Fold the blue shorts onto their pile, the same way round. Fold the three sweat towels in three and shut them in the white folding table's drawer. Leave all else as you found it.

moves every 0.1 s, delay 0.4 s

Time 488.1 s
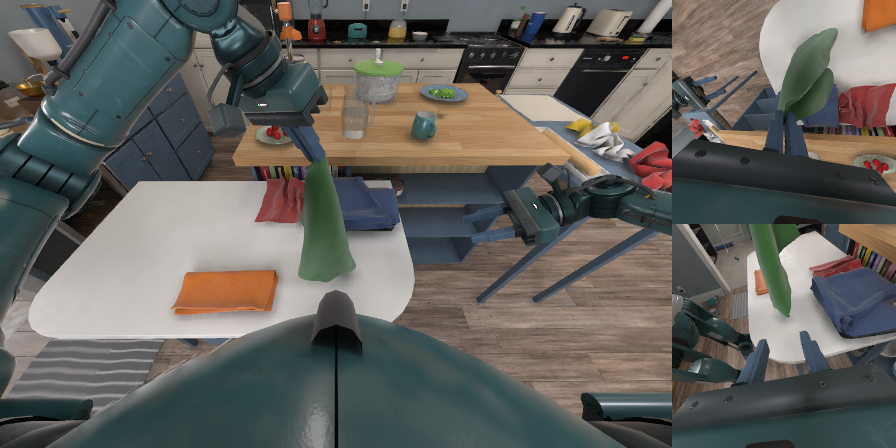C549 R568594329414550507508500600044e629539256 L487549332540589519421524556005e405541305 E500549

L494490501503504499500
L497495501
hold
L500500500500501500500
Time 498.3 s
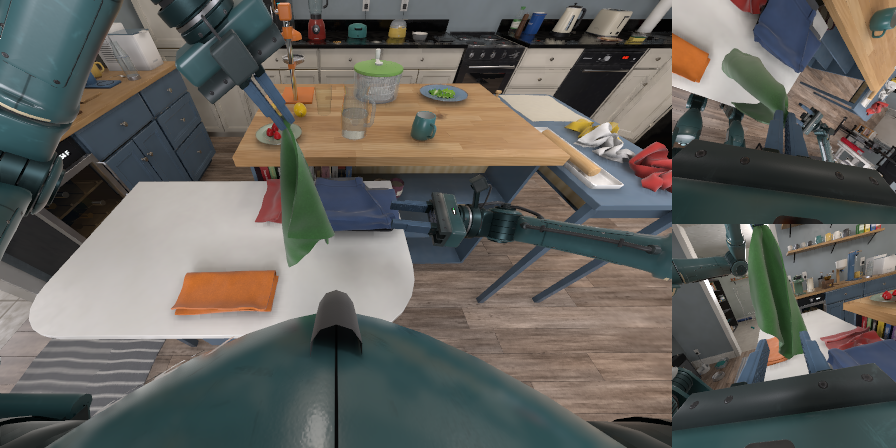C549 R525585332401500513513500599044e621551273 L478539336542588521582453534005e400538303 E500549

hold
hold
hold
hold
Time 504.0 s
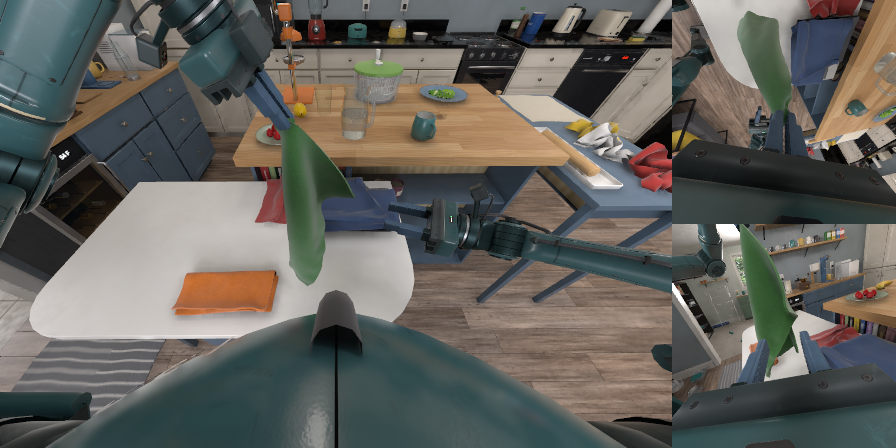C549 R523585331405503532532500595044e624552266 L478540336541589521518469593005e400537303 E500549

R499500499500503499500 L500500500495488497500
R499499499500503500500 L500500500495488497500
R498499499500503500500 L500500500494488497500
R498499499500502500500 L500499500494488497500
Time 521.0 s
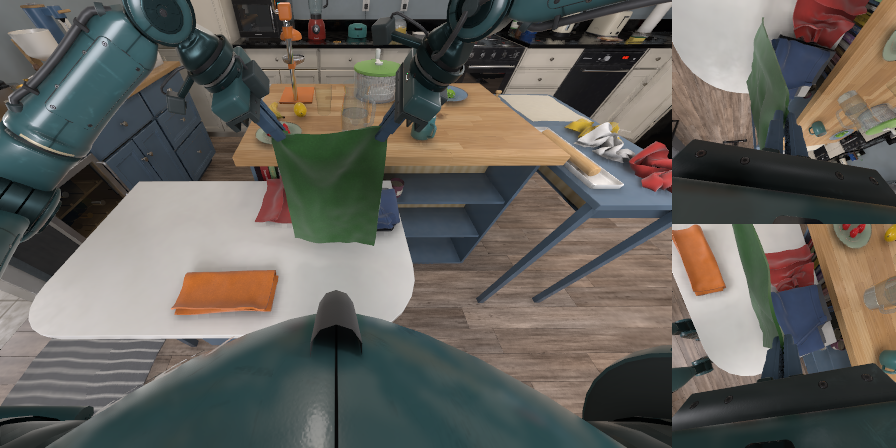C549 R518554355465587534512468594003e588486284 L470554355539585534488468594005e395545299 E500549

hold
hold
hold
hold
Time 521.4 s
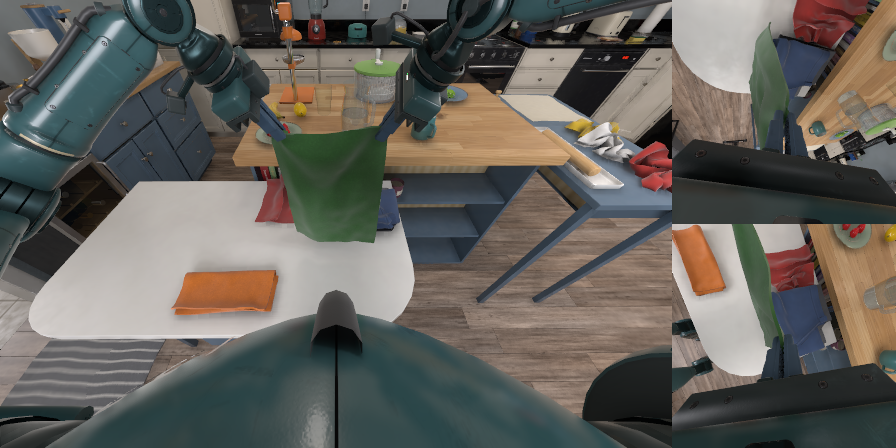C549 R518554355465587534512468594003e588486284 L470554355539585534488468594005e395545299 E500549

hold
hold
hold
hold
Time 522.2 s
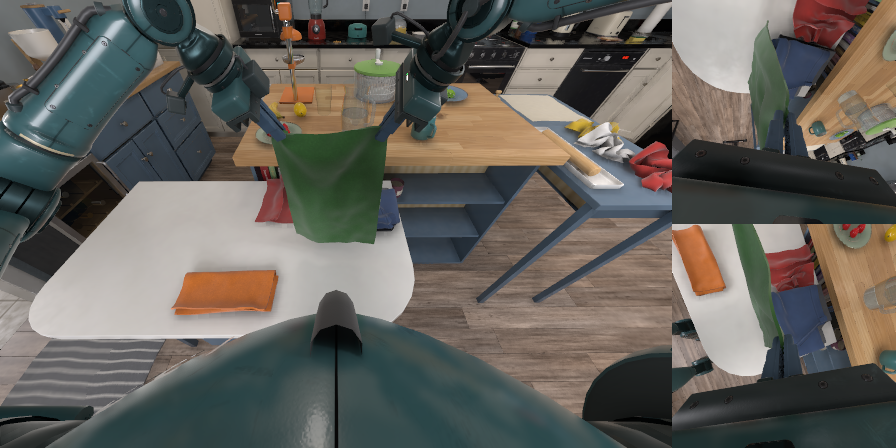C549 R518554355465587534512468594003e588486284 L470554355539585534488468594005e395545299 E500549

hold
hold
hold
hold
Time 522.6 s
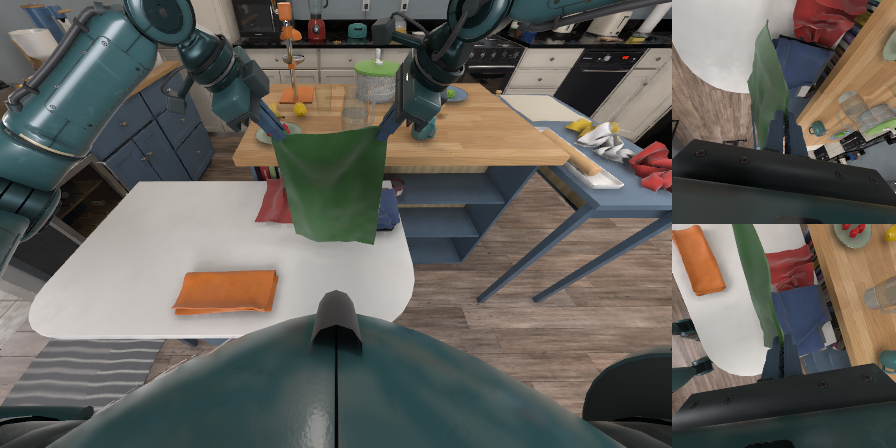C549 R518554355465587534512468594003e588486284 L470554355539585534488468594005e395545299 E500549

hold
hold
hold
hold
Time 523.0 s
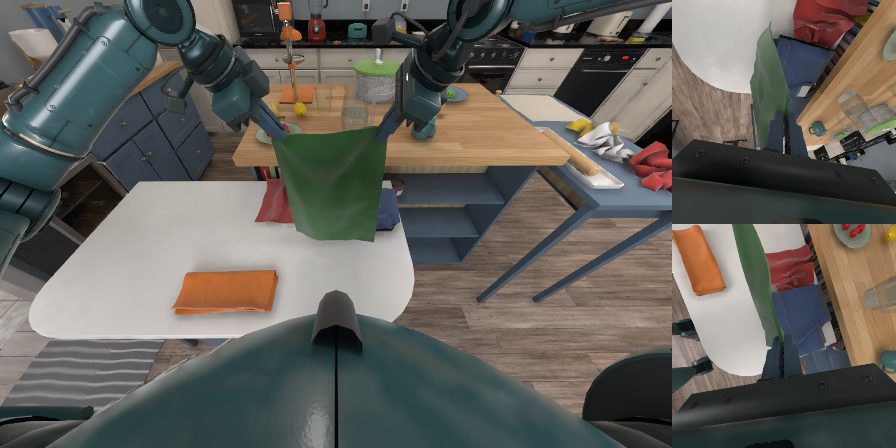C549 R518554355465587534512468594003e588486284 L470554355539585534488468594005e395545299 E500549

hold
hold
hold
hold
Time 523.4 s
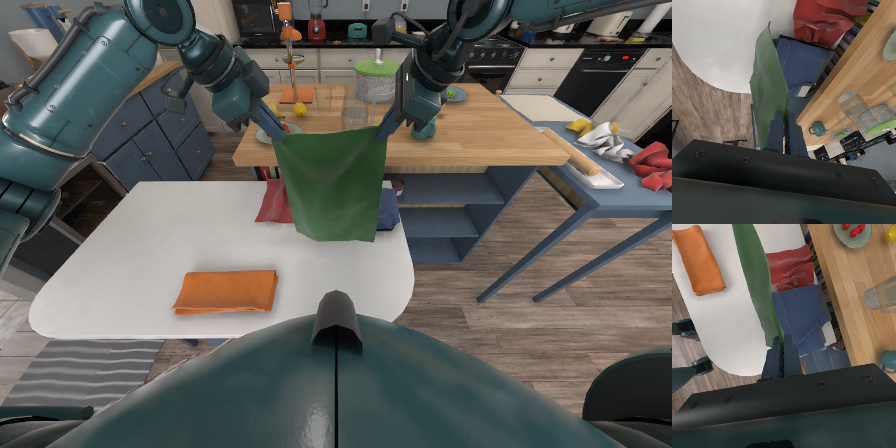C549 R518554355465587534512468594003e588486284 L470554355539585534488468594005e395545299 E500549

hold
hold
hold
hold
hold
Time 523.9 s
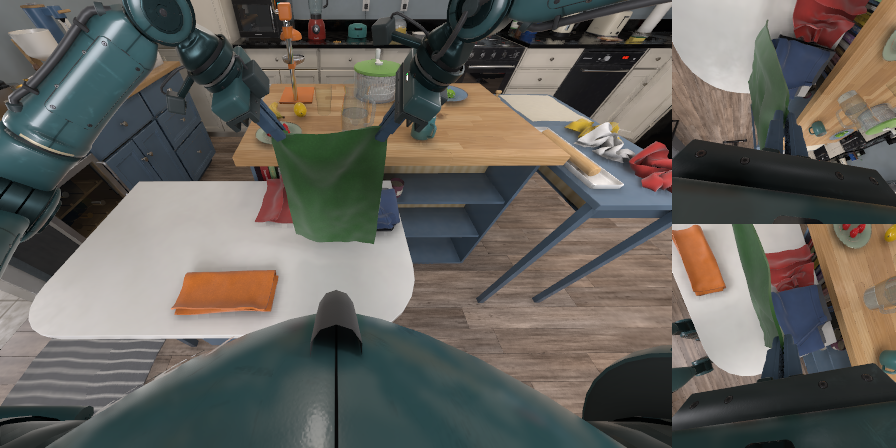C549 R518554355465587534512468594003e588486284 L470554355539585534488468594005e395545299 E500549

hold
hold
hold
hold
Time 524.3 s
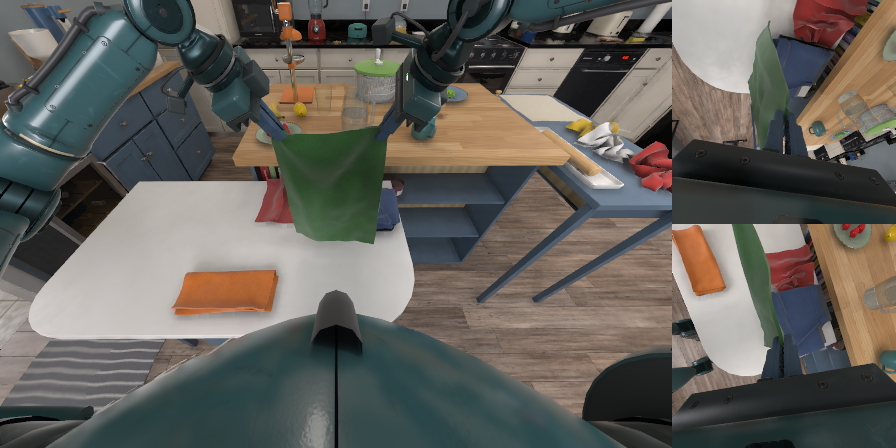C549 R518554355465587534512468594003e588486284 L470554355539585534488468594005e395545299 E500549

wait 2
R501502502 L500502502
R501505505e502507506 L500504505
R502508508500500499500e503512510 L499506508
R502510510e504515512 L498507510
R502511512501500499500e503516512 L498508512
R502511512501500499500e502516512 L498508512
R502511511500500499500e501514511 L498508511
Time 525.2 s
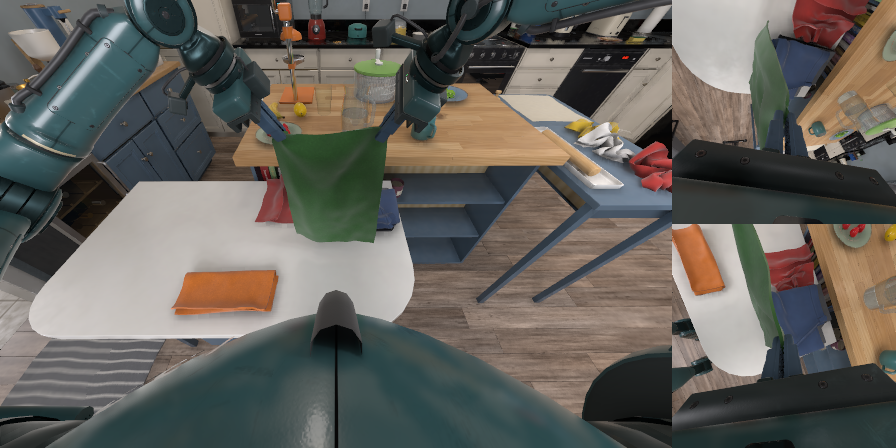C549 R518555356465587534512468594003e588489287 L470555356539585534488468594005e395546299 E500549

R502509510500501499500e500511509 L499507510
R501507507e499507506 L499505507
R500504504501500499500 L499503504
R500502502 L499501502
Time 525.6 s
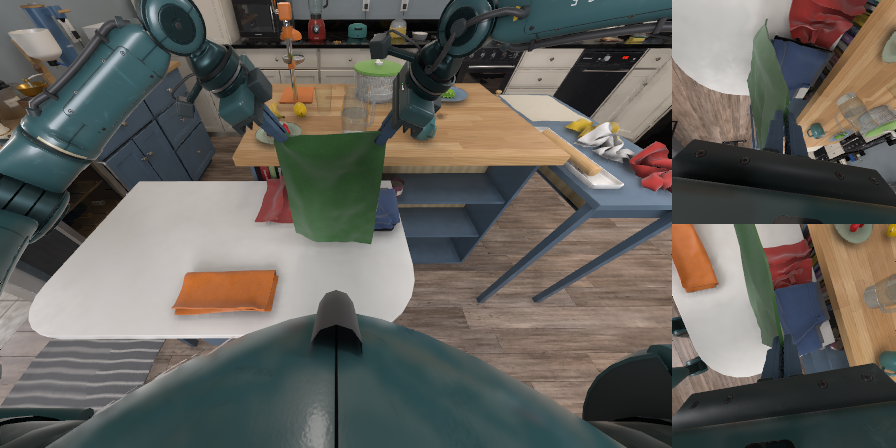C549 R519560360466588534511468594003e589493290 L469558360539585534488468594005e396547300 E500549

L500501500
R501503496 L500503496
R501505491 L500506492
R500508486e508503497 L500509486
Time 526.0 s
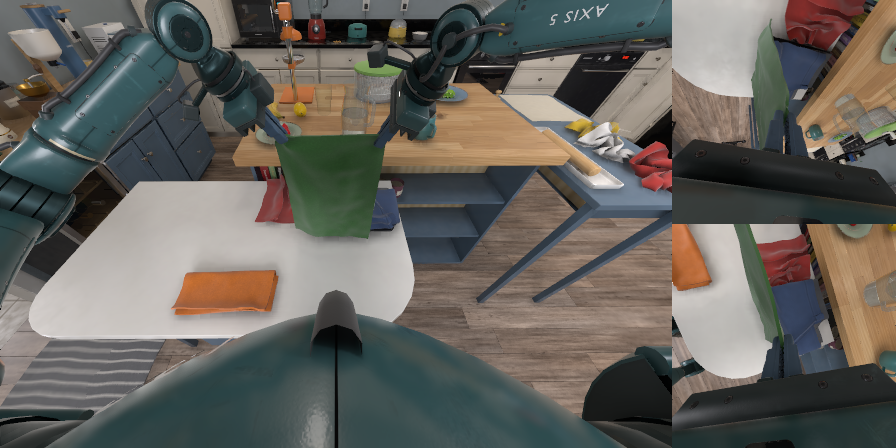C549 R519563363467588534511468594003e589497293 L468560363539585534488468594005e397548300 E500549

R500510483e510506497 L500510482
R500513480e510505496 L500513480
R500514479e510505496 L499514479
R501514478499500500500e511507497 L499514477
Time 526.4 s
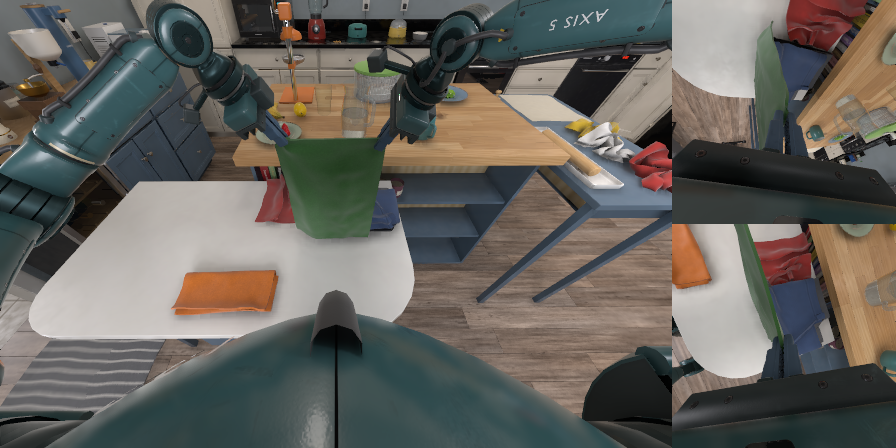C549 R519564362468588534511467594003e590497292 L469562362539585534488468594005e396549299 E500549

R501514478e510506497 L500514477
R501515479e510507497 L500515478
R500515479e509509498 L500515478
R500515479499500500500e508508498 L499515479499500500500
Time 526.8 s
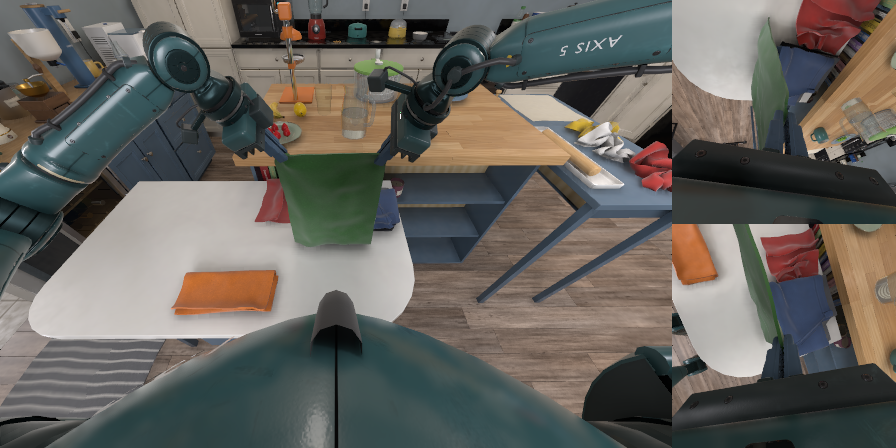C549 R519569354468588535511467594003e594499291 L469567354539585535488468594005e391552295 E500549

R500516479498499500500 L500516479498501500500
R500517478497499500500 L500517478497501500500
R501516479497499499500e506508500 L500517478497501500500e492503490
R501516479498499499500e508513501 L499517478497501500500e492502489
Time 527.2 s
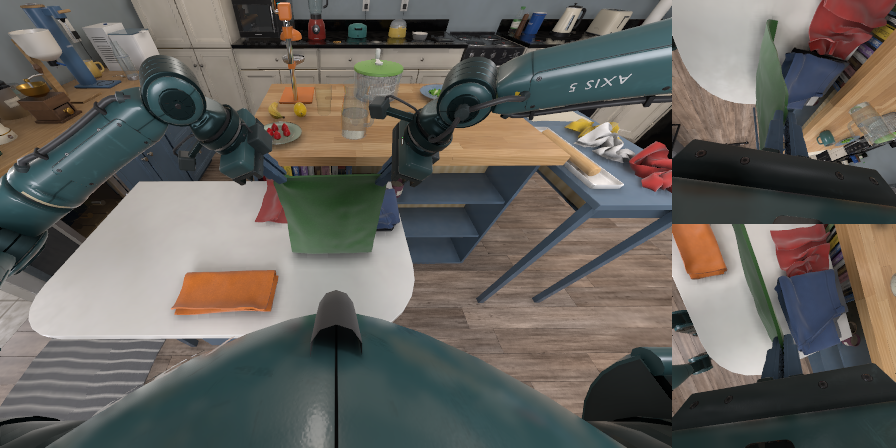C549 R519575345467588534511468594003e598502290 L469573344540585535488468594005e387555290 E500549

R500517479498499500500 L500517478497501500500
R500517479497499500500 L500517479497501501500
R500517479497499500500 L499517479497501501500
R500516479497499500500e506511501 L499517479497501500500
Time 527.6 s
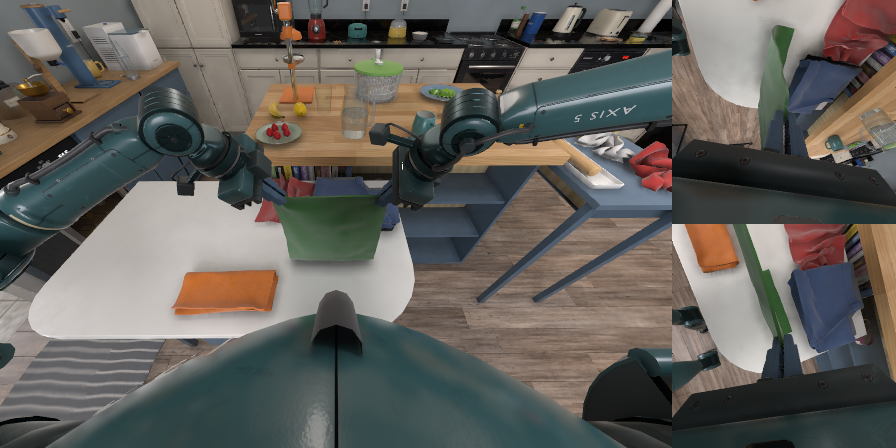C549 R520582335467590530510472595003e601506290 L469580334540586531489471595005e383558285 E500549

R501517478497499500500e506517502 L500517478497501500500
R501517479497499500500e506516502 L500517478497501500500
R500517479497499500500 L500517479497501500500
R500517479497498500500 L499517479497502500500
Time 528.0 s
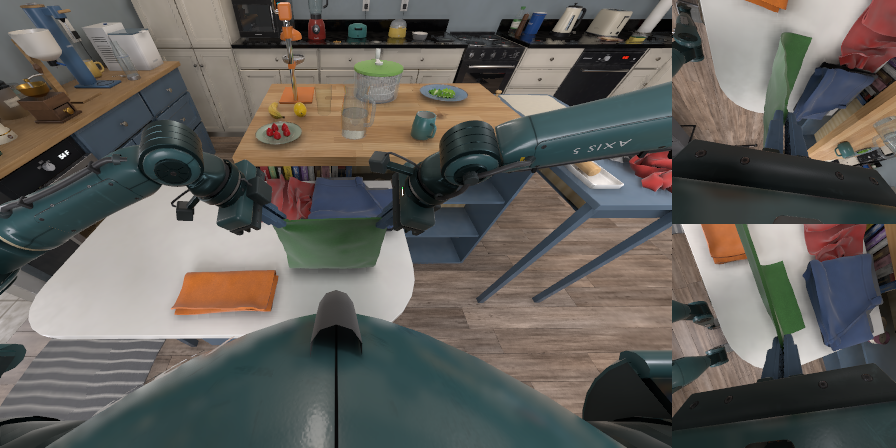C549 R519589327467591527509475596003e603509290 L469587326540588527491474596005e381560282 E500549

R500517479496498500500 L499517478496502500500
R501517479496498500500 L500517478496502500500
R501517478495498499500 L500517478495502500500
R500517479495499499500e503518503 L500517479495502500500
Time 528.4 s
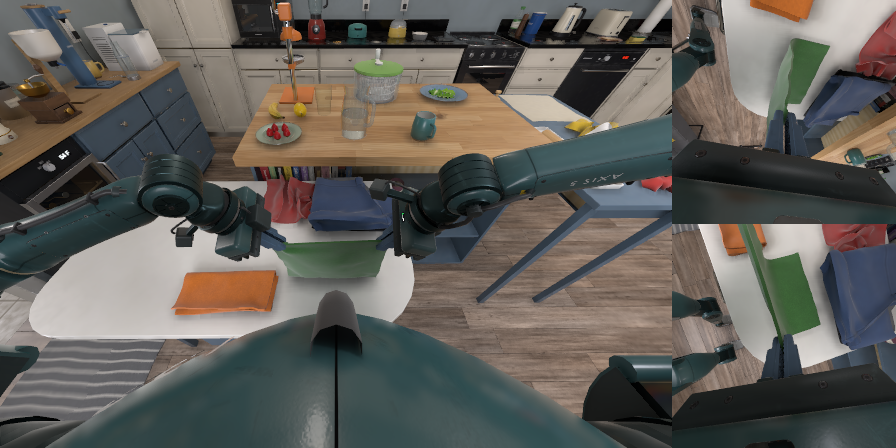C549 R519597317466592522507479598003e605516291 L469595316541588522493479597005e378562276 E500549

R500517479495498500500 L499518479494502501500
R500517478494498500500 L500518478494502501500
R500517479495498500500 L500517478495502500500
R500516481495498500500 L499515481496502500500
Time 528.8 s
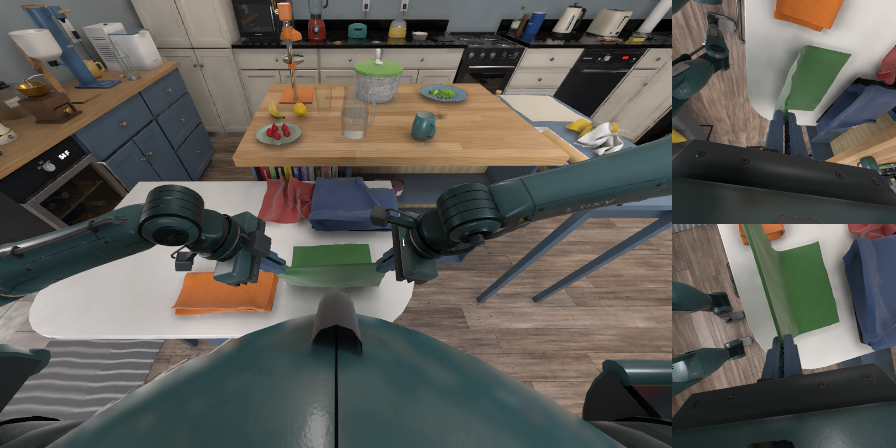C549 R520604308466593515504485599003e605521293 L469602306542589516496484599005e376564271 E500549

R500513484496499500500 L499512485496502500500
R501509489497499500500 L500509488496502500500
R501506492498499500500e503508499 L500506492
Re502505499 L500503495
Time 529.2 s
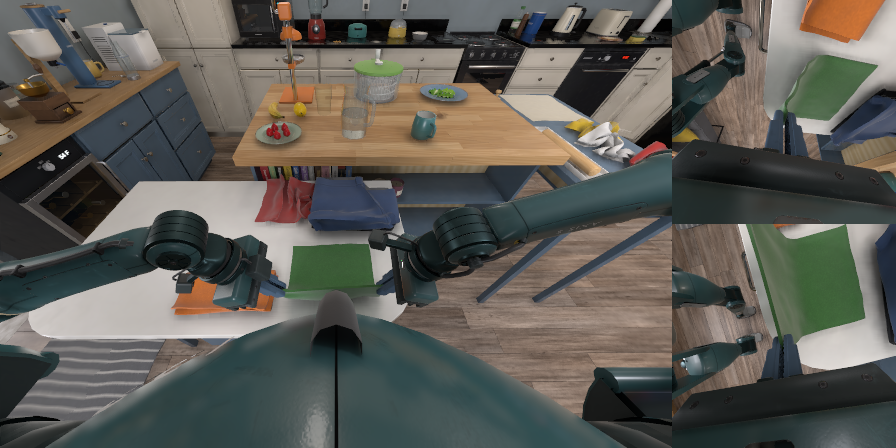C549 R520611299466594508502493600003e606527293 L469609297542590509498491600005e375566268 E500549

hold
R500500500
hold
hold
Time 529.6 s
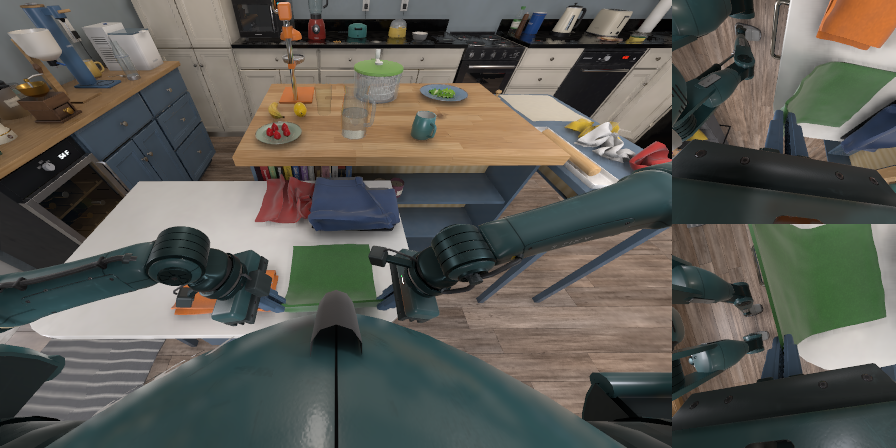C549 R520614295466594504501496600003e606530294 L469612293542590504500495600005e375567267 E500549

hold
hold
hold
hold
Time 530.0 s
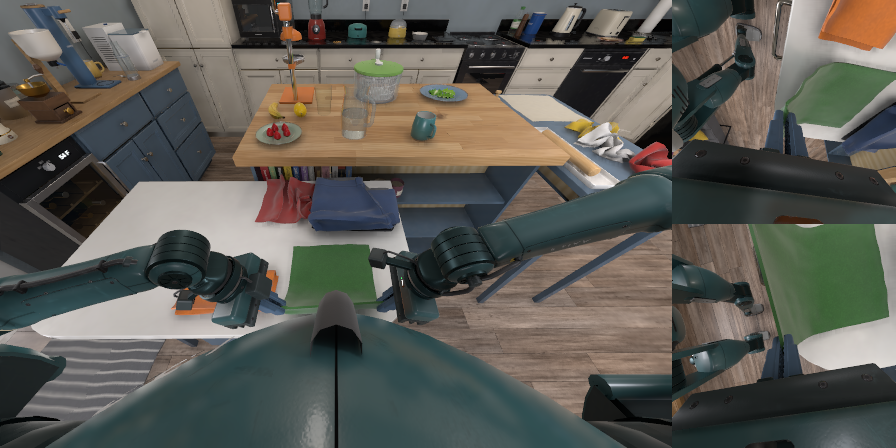C549 R520615294466594503500497600003e606531294 L469613293542590504501495600005e374567266 E500549

R500504500499500500500 L500504501498501500500
R500509500497499500500 L500509501497501500500
R500514501496498500500 L500514501496502500500
R500516501495498500500e499514502 L499517501495502500500
R501518502494498500500e499518501 L499519503494503500500
R501518505494498500500e498514503 L500519505493503500500
